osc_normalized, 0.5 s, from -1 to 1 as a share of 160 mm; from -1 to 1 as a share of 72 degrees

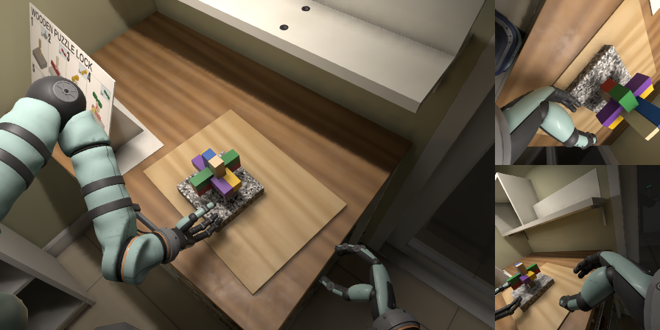R 478 -106 911, -13 88 -46, 99 16 3, 45, tips 13 10 104, 18 68 105, 4 69 105. L 436 151 839, 99 -12 -1, 1 -3 100, 53, tips 13 -7 104, 18 -72 106, 4 -72 106. Base. Camera 270 -147 1507, 38 40 -84, 66 -75 -6

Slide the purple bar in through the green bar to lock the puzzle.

[0.001, -0.002, -0.001, 0.000, 0.000, 0.000, -0.13, 0.000, 0.000, 0.000, 0.000, 0.000, 0.000, 0.000, 0.000, 0.000, -0.164, -0.447, 0.000, 0.001, 0.002, 0.000, -0.43, 0.000, 0.000, 0.000, 0.000, 0.000, 0.000, 0.000, 0.000, 0.000, 0.000, 0.000, 0.000]
